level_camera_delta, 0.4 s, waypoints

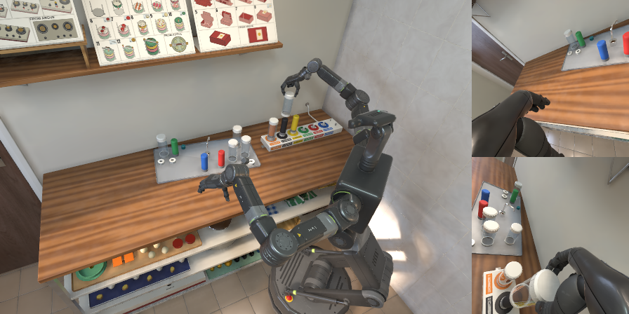R 362 878 1537, 0 100 0, -95 0 32, 50, tips 16 12 124, 23 77 125, 6 77 125, -10 43 56, -22 42 51. L -44 956 809, 0 100 0, 86 0 -52, 96, tips 15 12 123, 21 -106 124, 4 -106 125, -13 -107 122, -28 -104 102. Base. Camera 2064, 3 68 74, 100 -4 0

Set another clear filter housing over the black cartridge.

R502518500499500500485t502530494i498484497m500486496r500500500l501500501 L500500500500500500500 B500501500
